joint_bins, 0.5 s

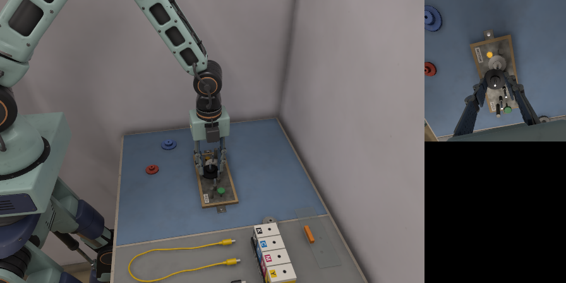R joints -25 41 -17 112 23 30 77, 473 89 869, 0 0 -100, 100 9 0, 44. Torso joints 412. Camera 411 -572 1515, 8 76 -64, 99 -12 -2

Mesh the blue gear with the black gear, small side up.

120 111 120 131 120 142 132 81 128
